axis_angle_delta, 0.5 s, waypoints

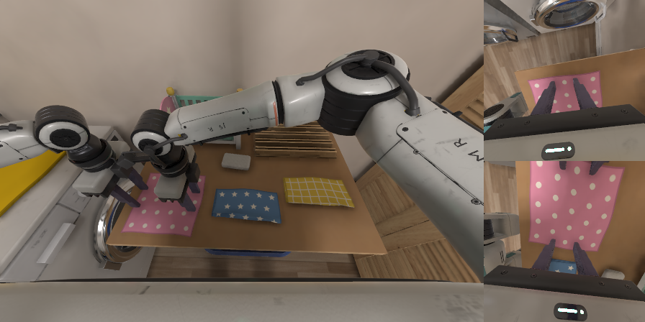R 350 144 21, 0 0 -100, 100 -6 0, 46. L 362 309 21, 0 0 -100, 100 -6 0, 46. Base. Head 0 52. Camera 145 0 466, 62 0 -79, 0 -100 0

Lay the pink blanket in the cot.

right position: 0.0 0.0 -1.6; rotation: 0.88 -0.48 -0.01 0.3
left position: 0.0 0.0 -1.7; rotation: 0.71 -0.71 0.03 0.2
